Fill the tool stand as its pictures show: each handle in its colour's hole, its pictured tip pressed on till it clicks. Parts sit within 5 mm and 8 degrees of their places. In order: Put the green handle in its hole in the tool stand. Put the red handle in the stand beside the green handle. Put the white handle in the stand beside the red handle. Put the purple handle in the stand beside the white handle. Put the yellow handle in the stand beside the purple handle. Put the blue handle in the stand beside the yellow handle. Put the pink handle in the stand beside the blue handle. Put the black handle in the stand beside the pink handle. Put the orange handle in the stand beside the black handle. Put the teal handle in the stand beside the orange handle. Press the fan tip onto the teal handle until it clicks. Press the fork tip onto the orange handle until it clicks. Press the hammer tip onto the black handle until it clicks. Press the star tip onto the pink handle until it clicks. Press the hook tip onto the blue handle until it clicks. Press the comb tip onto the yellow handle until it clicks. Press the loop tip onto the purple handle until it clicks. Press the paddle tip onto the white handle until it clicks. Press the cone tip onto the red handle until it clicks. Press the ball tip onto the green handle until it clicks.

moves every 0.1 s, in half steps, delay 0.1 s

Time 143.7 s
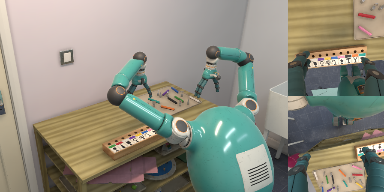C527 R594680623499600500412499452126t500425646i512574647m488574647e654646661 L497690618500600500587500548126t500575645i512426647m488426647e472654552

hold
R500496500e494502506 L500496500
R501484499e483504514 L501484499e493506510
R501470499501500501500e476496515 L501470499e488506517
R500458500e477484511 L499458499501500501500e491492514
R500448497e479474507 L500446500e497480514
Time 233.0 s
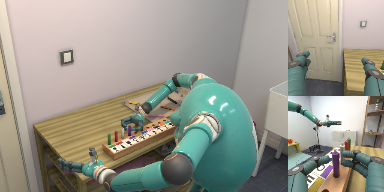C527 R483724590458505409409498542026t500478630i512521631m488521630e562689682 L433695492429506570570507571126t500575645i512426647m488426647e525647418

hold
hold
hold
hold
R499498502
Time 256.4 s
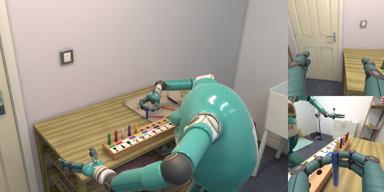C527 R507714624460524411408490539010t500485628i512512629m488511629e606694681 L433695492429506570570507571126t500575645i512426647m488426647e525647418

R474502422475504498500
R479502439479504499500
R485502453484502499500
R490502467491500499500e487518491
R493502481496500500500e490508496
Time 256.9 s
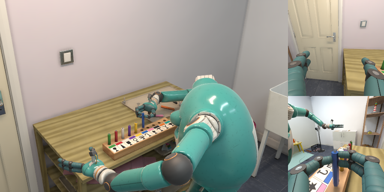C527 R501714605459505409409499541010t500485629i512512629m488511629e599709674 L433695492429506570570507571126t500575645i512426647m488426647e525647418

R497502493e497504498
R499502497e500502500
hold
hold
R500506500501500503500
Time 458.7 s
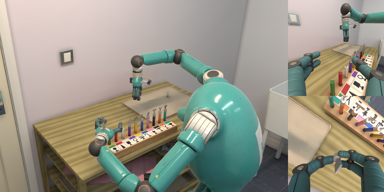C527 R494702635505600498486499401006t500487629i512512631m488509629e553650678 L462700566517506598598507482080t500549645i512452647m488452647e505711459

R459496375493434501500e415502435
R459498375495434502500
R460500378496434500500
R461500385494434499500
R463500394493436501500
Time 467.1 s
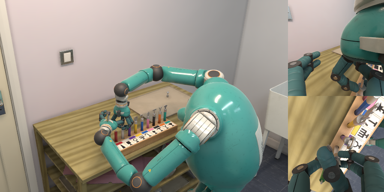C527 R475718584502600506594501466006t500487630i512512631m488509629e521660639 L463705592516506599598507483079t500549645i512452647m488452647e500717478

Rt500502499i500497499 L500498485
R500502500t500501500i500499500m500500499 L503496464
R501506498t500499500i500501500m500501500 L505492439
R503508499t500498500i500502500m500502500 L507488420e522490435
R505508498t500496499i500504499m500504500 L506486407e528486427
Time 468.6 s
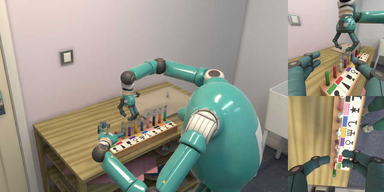C527 R483705591500600501566501425026t500478630i512521631m488520630e527653651 L466700557516505599598507483080t500549645i512452647m488452647e513714453

R505502504
hold
hold
R499500497
R497502497501500498500
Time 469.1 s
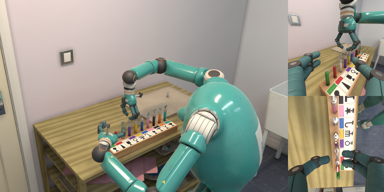C527 R484705591500600500562500421026t500478630i512521631m488520630e528654651 L466700557516505599598507483080t500549645i512452647m488452647e513714453

hold
R496504498501500498500
R498516499
R501530498
R503540499e499516502
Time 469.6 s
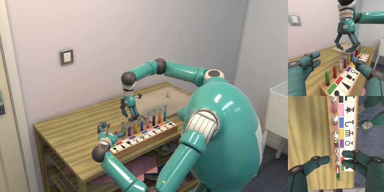C527 R484709591502600501562500421026t500478630i512521631m488520630e527655650 L466700557516505599598507483080t500549645i512452647m488452647e513714453

R500544500e499516502
R499540502
R500530500
R503520499
R500512500
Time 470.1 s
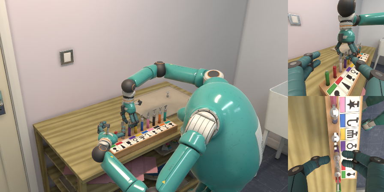C527 R484718591502600501562500421026t500478630i512521631m488520630e527660651 L466700557516505599598507483080t500549645i512452647m488452647e513714453

R500504500
hold
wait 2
Rt500506500i500495500m500495500
hold
Ri500495500
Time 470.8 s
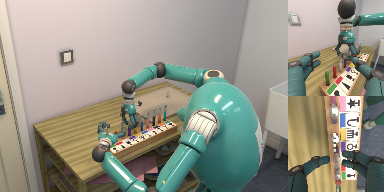C527 R484719591502600501562500421021t500481630i512519631m488518630e527660651 L466700557516505599598507483080t500549645i512452647m488452647e513714453

Rt500503500i500495500m500495500
Rt500502500i500495500m500495500
Rt500503500i500495500m500495500
Rt500503500i500495500m500495500
Rt500499499i500499499m500495500
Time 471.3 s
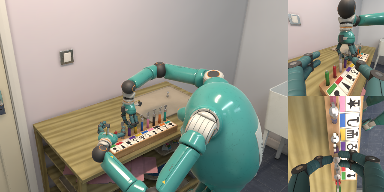C527 R484719591502600501562500421009t500485630i512512631m488511630e527660651 L466700557516505599598507483080t500549645i512452647m488452647e513714453

Rt500498499i500500499m500495500
Rm500495500
Rt500502499i500498499m500500499
Rt500505499i500496499m500499499
Rt500504499i500497499m500500499
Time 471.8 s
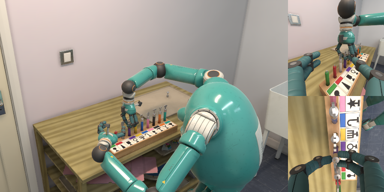C527 R484719591502600501562500421008t500484629i512511630m488507631e527660651 L466700557516505599598507483080t500549645i512452647m488452647e513714453

Rm500499499
Rt500503498i500497498
Rm500498498
Rt500504498i500496498
Rm500497499
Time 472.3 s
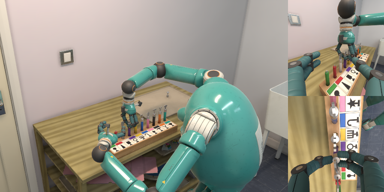C527 R484719591502600501562500421006t500486629i512511630m488507630e527660651 L466700557516505599598507483080t500549645i512452647m488452647e513714453

hold
R500498500
R499496502
R501496503499500502500
R501496503
R502498501499500502500
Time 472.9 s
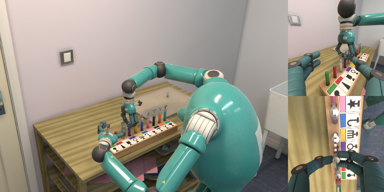C527 R484718591501600501562500421006t500486629i512511630m488507630e527660652 L466700557516505599598507483080t500549645i512452647m488452647e513714453

hold
R500502500
hold
R500502500
hold
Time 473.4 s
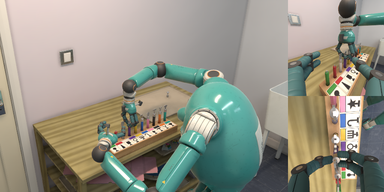C527 R484718591500600500562500421006t500486629i512511630m488507630e528660652 L466700557516505599598507483080t500549645i512452647m488452647e513714453

hold
hold
R500500500500506500500
R500500500500514500500
R500500500500524500500
R500500500500528500500
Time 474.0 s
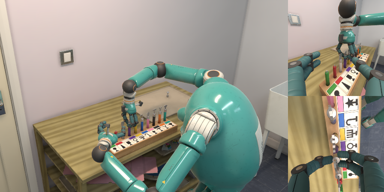C527 R484718591500600500554500416006t500486629i512511630m488507630e528660652 L466700557516505599598507483080t500549645i512452647m488452647e513714453

R500500500500524500500
R500500500500520500500
hold
hold
hold
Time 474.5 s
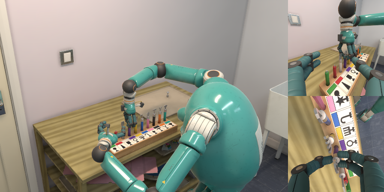C527 R484718591500600500541500409006t500486629i512511630m488507630e528660652 L466700557516505599598507483080t500549645i512452647m488452647e513714453

Rt500502499i500498499m500499500
Rt500499500i500499500m500499500
Rt500498500i500502500m500502500
Rt500497500i500503500m500503500
Rt500497500i500505500m500505500
Rt500494500i500508500m500512500
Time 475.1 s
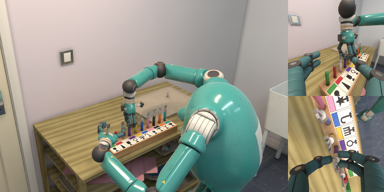C527 R484718591500600500541500409012t500483629i512514631m488510631e528660652 L466700557516505599598507483080t500549645i512452647m488452647e513714453

Rt500496500m500510500
Ri500504500
R500502500
hold
R500502500
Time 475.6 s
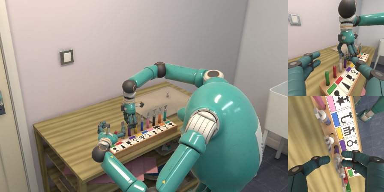C527 R484718591500600500541500409024t500478629i512520631m488520631e528660652 L466700557516505599598507483080t500549645i512452647m488452647e513714453

R501504498
R502506496
R502506495
R502492496
R500470500
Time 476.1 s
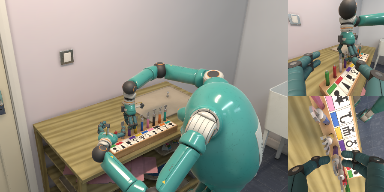C527 R484719590500600500541500409024t500478629i512520631m488520631e527661652 L466700557516505599598507483080t500549645i512452647m488452647e513714453

R498452504
R500446504500502500500
R507452509500504500500
R513466521500506500500
R522482534500510500500e522484534
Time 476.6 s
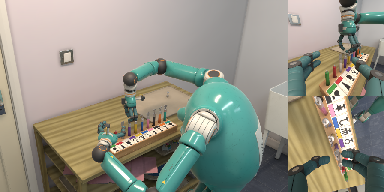C527 R486707593500600500539500408024t500478629i512520631m488520631e529654654 L466700557516505599598507483080t500549645i512452647m488452647e513714453

R535494544500514500500 L500500500
R547498553500518500500
R557500564501524498500
R569500576501528498500
R577500588500530500500
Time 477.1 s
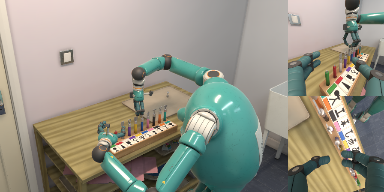C527 R497706606500600500523500403024t500478629i512520631m488520631e538653666 L466700557516505599598507483080t500549645i512452647m488452647e513714453

R583500595500532500500e606484577
R588500599501534498500
R588502599499536497500
R586504598499536497500
R586506598501534498500
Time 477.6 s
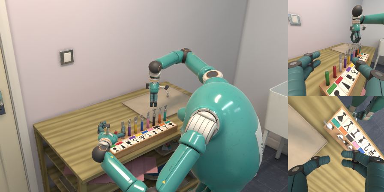C527 R522706635500600499488499401024t500478629i512520631m488520631e577648688 L466700557516505599598507483080t500549645i512452647m488452647e513714453

R588512599501534498500
R587520597501536498500
R587528597500536500500
R586532598500534500500
R585534600501534498500
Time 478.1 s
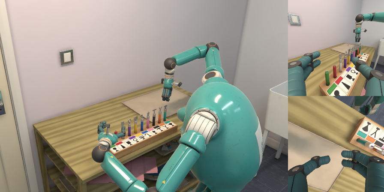C527 R547712663500600499456499410024t500478629i512520631m488520631e616637686 L466700557516505599598507483080t500549645i512452647m488452647e513714453

R585536600501536498500e590456454
R586536598502536501500e575464454
R580534596502534501500
R578536591500532500500
R570538581500528500500
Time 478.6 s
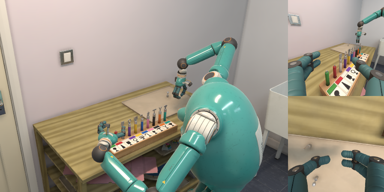C527 R570722689500600499430499429024t500478629i512520631m488520631e634627675 L466700557516505599598507483080t500549645i512452647m488452647e513714453

R558536571503524499500
R549532558501520498500
R541526546500516500500
R529520532502512501500
R517512521503508499500
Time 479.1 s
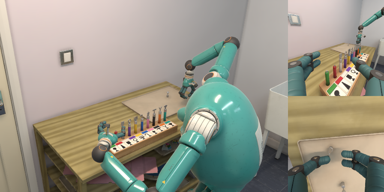C527 R583730704500600500419500442024t500478629i512520631m488520631e635626674 L466700557516506599598507483080t500549645i512452647m488452647e513714453

R509506510
R503504503500502500500
hold
R500500500
hold
R500506500
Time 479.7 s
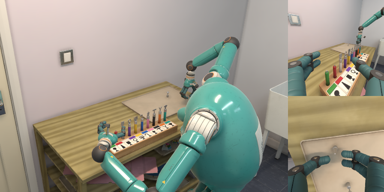C527 R584731705500600500417500444024t500478629i512520631m488520631e634627674 L466700557516505599598507483080t500549645i512452647m488452647e513714453

R503520499
R505534498
R505544498
R504544500
R501538498
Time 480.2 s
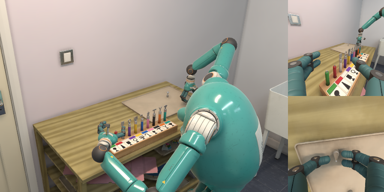C527 R585740705500600500417500444024t500478629i512520631m488520631e631629678 L466700557516505599598507483080t500549645i512452647m488452647e513714453

R500528500
R500522500
R500514500
hold
hold
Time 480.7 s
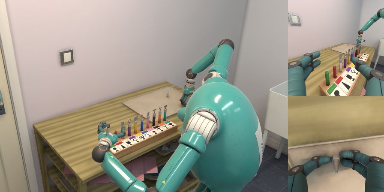C527 R585745705500600501417500444024t500479629i512520630m488520630e629631679 L466700557516505599598507483080t500549645i512452647m488452647e513714453

R501498498t500506500i500495500m500495500
R502492496
R502492496
Rt500503500i500495500m500495500
Rt500502500i500495500m500495500
Rt500503500
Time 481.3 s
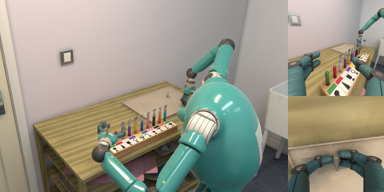C527 R585744704500600500417500444012t500485629i512514630m488514630e630631679 L466700557516505599598507483080t500549645i512452647m488452647e513714453

Rt500499500i500500501m500500501
Rt500500499i500500499m500499499
Rt500502498i500499499m500498498
hold
Rt500504499i500497499m500497499
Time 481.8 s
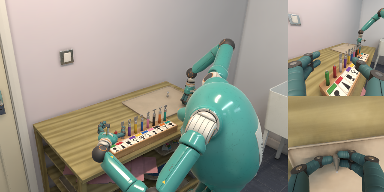C527 R585744704500600500417500444009t500486628i512511630m488512630e630631679 L466700557516505599598507483080t500549645i512452647m488452647e513714453

hold
R500498500m500496499
R500486500m500495498
R500472500
R500450500e526486481
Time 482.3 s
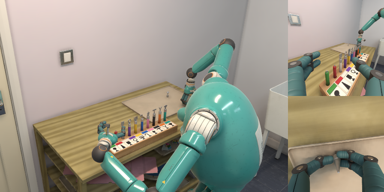C527 R585742705500600501417500444007t500487629i512509629m488512631e631629677 L466700557516505599598507483080t500549645i512452647m488452647e513714453

R500434500
R498424499
R496422494498498499500
R490428489498494499500
R482442481500490500500t500503499i500498500
